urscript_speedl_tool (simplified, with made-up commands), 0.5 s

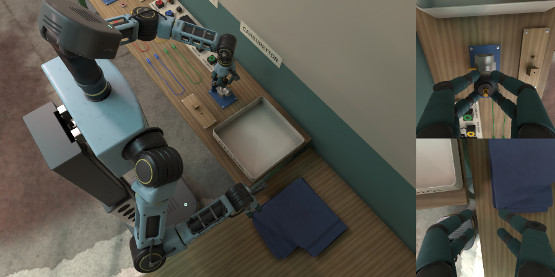R 147 1102 233, 25 96 15, 51 0 -86, 40, tips 19 -28 131, 19 28 131, -19 28 131, -19 -28 131. L 67 1092 757, 0 100 -1, -84 0 -55, 15, tips 19 15 130, 19 -16 130, -19 -15 130, -19 15 130. Base. Camera 2074, 0 91 40, 100 0 0

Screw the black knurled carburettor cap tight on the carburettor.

right: speedl(in_tool([0.000, 0.000, 0.000, 0.00, 0.00, 0.00]), a=5)
right: rq_move(161)
right: set_thumb([0.000, 0.000, 0.000])
right: set_index([0.000, 0.000, 0.000])
right: set_middle([0.000, 0.000, 0.000])
right: set_ring([0.000, 0.000, 0.000])
left: speedl(in_tool([0.000, 0.000, 0.000, 0.00, 0.00, 0.01]), a=5)
left: rq_move(200)
left: set_thumb([0.001, 0.029, 0.008])
left: set_index([0.000, -0.042, 0.014])
left: set_middle([0.000, -0.038, 0.012])
left: set_ring([0.000, 0.041, 0.013])
set_base([0.000, 0.000, 0.000])
